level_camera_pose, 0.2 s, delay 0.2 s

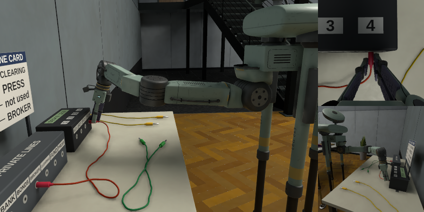R -313 351 1160, -31 95 0, 0 0 100, 14. Base. Camera 417, -1 25 97, 100 2 0
R422588540469595500500500600014 B500500500

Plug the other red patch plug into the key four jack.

R422588540468595500500500600000
